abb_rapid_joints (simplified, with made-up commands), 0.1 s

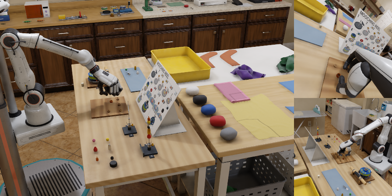R joints 20 -16 133 -33 36 28, 477 -178 52, -1 1 -100, 76 -65 -1, 15, tips 25 41 154, 25 93 157, 9 62 105, -14 57 94, -30 56 85. Torso joints 383. Base. Camera -246 -1810 999, 46 75 -48, 85 -53 -2
MoveAbsJ [19.9,-16.4,133.0,-32.8,35.8,28.4], v10, fine, tool0;
g_MoveTo 15.2;
Set_thumb [24.5,40.8,154.5];
Set_index [24.5,92.9,156.6];
Set_middle [8.8,61.8,105.5];
Set_ring [-14.0,57.4,93.9];
Set_little [-29.9,55.6,84.6];
Set_torso [382.9];
Set_base [0.0,0.0,0.0];

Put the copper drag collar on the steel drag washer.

MoveAbsJ [20.0,-15.3,134.3,-35.2,32.9,32.0], v100, fine, tool0;
g_MoveTo 14.7;
Set_thumb [24.6,40.7,153.9];
Set_index [24.4,92.2,156.6];
Set_middle [8.4,61.9,105.8];
Set_ring [-14.1,57.6,93.9];
Set_little [-30.3,55.5,85.0];
